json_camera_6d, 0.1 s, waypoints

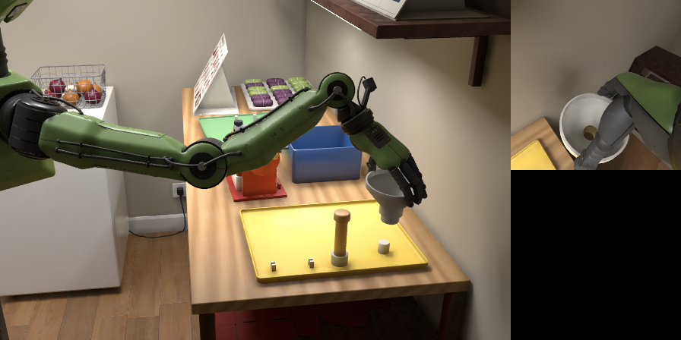R 278 24 1132, 27 73 62, 59 39 -71, 96, tips 15 -16 121, 21 109 123, 4 109 124, -12 105 122. Base. Camera 763, -1 -91 -40
{"arm": {"position": [0.278, 0.024, 1.132], "rotation": [0.760, -0.560, 0.328, 0.591, 0.386, -0.709], "gripper": 0.096, "thumb": [0.015, -0.016, 0.121], "index": [0.021, 0.109, 0.123], "middle": [0.004, 0.109, 0.124], "ring": [-0.012, 0.105, 0.122]}, "base": [0.000, 0.000, 0.000]}

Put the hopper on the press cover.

{"arm": {"position": [0.275, -0.001, 1.180], "rotation": [0.697, -0.585, 0.415, 0.683, 0.365, -0.633], "gripper": 0.095, "thumb": [0.013, 0.001, 0.124], "index": [0.019, 0.093, 0.127], "middle": [0.006, 0.101, 0.125], "ring": [-0.011, 0.100, 0.123]}, "base": [0.000, 0.000, 0.000]}
